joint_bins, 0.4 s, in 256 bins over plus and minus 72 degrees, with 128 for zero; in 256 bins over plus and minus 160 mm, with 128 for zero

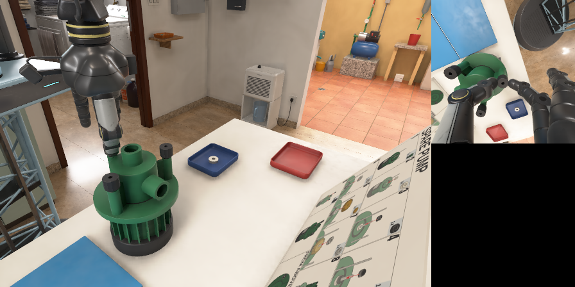R joints 61 32 66 123 -36 51 -113, 558 -64 211, -4 2 -100, -76 65 4, 21, tips 0 -23 176, 30 97 176, 0 21 178, -30 95 176. Torso joints 565. Base. Camera 896 -411 467, -29 81 -51, 94 35 3

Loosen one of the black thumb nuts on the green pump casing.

123 119 117 129 141 121 169 42 128 126 128 128 128 128 128 131 128 128 128 128 128 128 128 128
